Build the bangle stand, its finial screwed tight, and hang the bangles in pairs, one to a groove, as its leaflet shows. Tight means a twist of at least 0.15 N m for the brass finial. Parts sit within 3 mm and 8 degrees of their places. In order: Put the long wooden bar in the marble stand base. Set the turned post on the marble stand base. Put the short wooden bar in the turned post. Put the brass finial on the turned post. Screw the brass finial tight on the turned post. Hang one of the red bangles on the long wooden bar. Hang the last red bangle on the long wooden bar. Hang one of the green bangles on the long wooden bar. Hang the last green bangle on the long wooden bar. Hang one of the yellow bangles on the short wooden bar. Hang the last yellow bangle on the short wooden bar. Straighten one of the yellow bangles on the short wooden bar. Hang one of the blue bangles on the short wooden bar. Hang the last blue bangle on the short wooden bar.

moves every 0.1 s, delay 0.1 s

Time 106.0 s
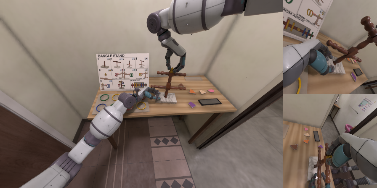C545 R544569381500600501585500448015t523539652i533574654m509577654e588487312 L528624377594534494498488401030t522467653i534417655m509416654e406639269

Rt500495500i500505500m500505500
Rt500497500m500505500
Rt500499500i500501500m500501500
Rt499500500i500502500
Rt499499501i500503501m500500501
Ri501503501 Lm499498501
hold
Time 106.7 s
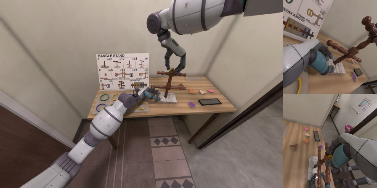C545 R544569381500600501585500448027t522534653i533581654m509582654e588488312 L527624377594534494498488401030t522467653i534417655m509417654e406639269

hold
R500501501500486500500
R500501501499470500500e510490491
R500500500500459500500
R500500499500454500500e526487481
R501500499500452500500 Lm498498501
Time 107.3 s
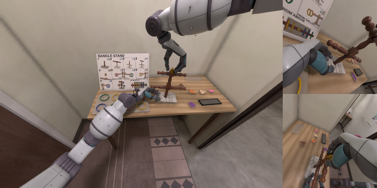C545 R544569381500600500599500483028t522534653i534582655m509583655e592485308 L528624377594534494498488401030t522467653i534417655m509417654e406639269

R501500500500451501500e543503478
R501500501501450501500e551513476
R501501500501450501500
R501501500500451501500e553527474
R501500500500451502500 Lm499498501
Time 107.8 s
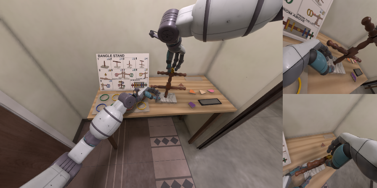C545 R544569381501600499573500568028t522534653i534582655m509583655e613486296 L527624377594534494498488401030t522467653i534417655m509417655e406639269

R502501501501451502500
R502501501501453502500e539523471
R501501501500458502500
R501501501501464502500e523516481 Lm500498500
R503502501505478503500
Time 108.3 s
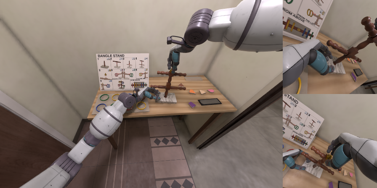C545 R544569381502600499494501600028t522534653i534582655m509583655e635499283 L527624377594534494498488401030t522467653i534417655m509417655e406639269

R503503500509492504500
R503504498510499504500
R502504498509500503500 Lm499498501
R501503500505500502500
hold
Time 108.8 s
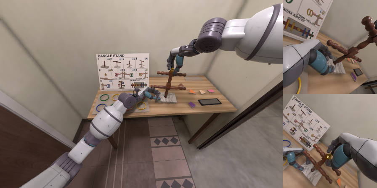C545 R545570381497599514475486596028t522534653i534582655m509583655e643506276 L527624377594534494498488401030t522467653i534417655m509416654e406639269

R500501501
R500501501500500500500t499502500i500498500m500498500
Rt499501500i500495500m500494500 Lm499498501
Ri500491500m500491500
Ri500494500m500494500
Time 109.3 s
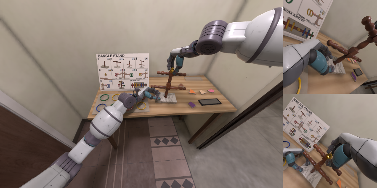C545 R545571381496599515475484596024t521534653i534579655m509579655e643507275 L528624377594534494498488401030t522467653i534417655m509417654e406639269

Ri500499500m500494500
Rt501507499i499498499m500498499
Rt502516496i499494498m499495497
Rt502520494i498491497m499494496 Lm499498502
Rt501517495
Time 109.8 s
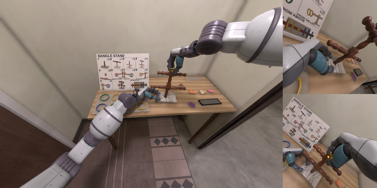C545 R545571381496599515475484596017t522537653i534576655m509573654e643507275 L528624377594534494498488401030t522467653i534417655m509417654e406639269

Rt501517496i498489497m500493497
Rt501516496 Lm498498501
hold
R501501501
R501501501500505500500
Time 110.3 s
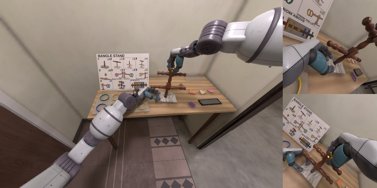C545 R545571381496599515475485596016t521538653i534575655m509573654e643507276 L527624377594534494498488401030t522467653i534417655m509417655e406639269

R500501501500510500500
R499501501501512500500
R499501501501512500500 Lm499498500
R499501500500513500500t504518495m499492497e491493509
R500501500500513499500t505521494i498488496m499491496 Lm500498500
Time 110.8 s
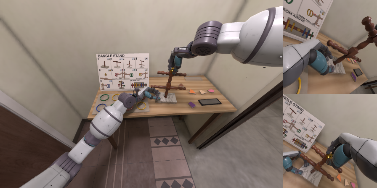C545 R545571381498599516493484598015t519538653i534575655m509573654e642507278 L527624377594534494498488401030t522467653i534417655m509417655e406639269

R499501501500512499500t506523493i498487496m499490496
R499501501500512499500t507524492i497486495
R500500501500513499500 Lm499498501
R499500501500513500500t509524492e487491511
R499500501500513500500
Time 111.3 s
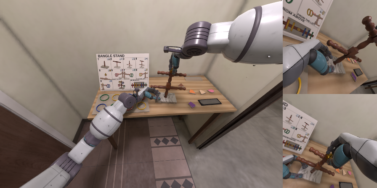C545 R545571380503599516517484597013t516539652i534574655m509571654e636504283 L527624377594534494498488401030t522467653i534417655m509417654e406639269

R499500501500513499500
R499500502500513499500
R499500502500512500500t512524492
R499500501500508500500
hold
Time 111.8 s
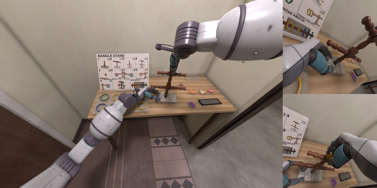C545 R545571380506599515537484591013t515539652i534574655m509571654e630501289 L528624377594534494498488401030t522467653i534417655m509417654e406639269

Rt514524492
hold
Rt512519495i498489496m500493497
Rt504507499i499496499m500497499
Rt499500500i499500500m500501500
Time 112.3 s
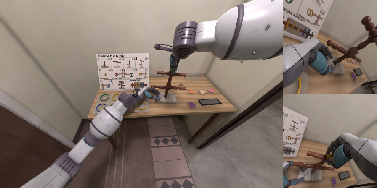C545 R544571380506599515538484591013t516539652i535574655m509571654e629501290 L527624377594534494498488401030t522467653i534417655m509417654e406639269

Rt499500500i500501500
Rt500500499i500501500m500501500
Rt501500500i500501500m500501500
Rt501498500i500503500m500503500
Rt503494500i499507499m500508500
Rt506494500i499507499m500508500
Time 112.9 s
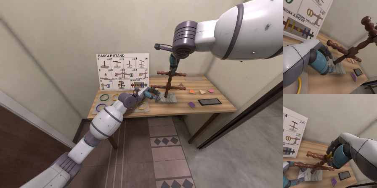C545 R544570380506599515539484591018t515536653i534577655m509574654e629500290 L528624377594534494498488401030t522467653i534417655m509417654e406639269

Rt505496501i499504500
Rt503500500
Rt502502500
hold
R501501501499494500500
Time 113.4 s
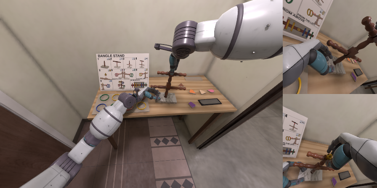C545 R544570380506599515539484591029t521532653i533583655m509582654e629500290 L528624377594534494498488401030t522467653i534417655m509417654e406639269

R501501501499487500500 Lm499498502
R502501501500484500500e516504485
R502501501500482500500
R501501501500481501500
R501501501500481501500
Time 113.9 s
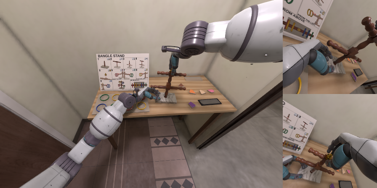C545 R545571381503599515514484598029t521533653i533583655m509582654e635503285 L527624377594534494498488401030t522467653i534417655m509417655e406639269

R502500501500481501500e515507484 Lm499498500
R502500501500481501500
R502500502500482501500
R501501502500485501500e510505489
R501501501500491501500
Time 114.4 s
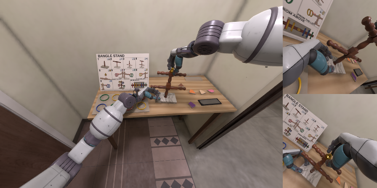C545 R545571381498599515480484597029t521533653i533583655m509582654e642507277 L527624377594534494498488401030t522467653i534417655m509417654e406639269

R500501501500496501500
hold
Ri500498500 Lm498498501
Rt500504501i500495500m500496501
Rt500507501i500492500m500492501
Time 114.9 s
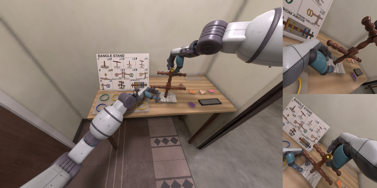C545 R545571381496599516475484595028t521533653i533582655m509582654e643507275 L528624377594534494498488401030t522467653i534417655m509417654e406639269

Rt500499500i500494500m500490500
Ri500499500m500495500 Lm499498501
Rt501506499i500497499m500498499
Rt501519496i499494498m500496497
Rt502527493i498488496m499492495 Lm500498501
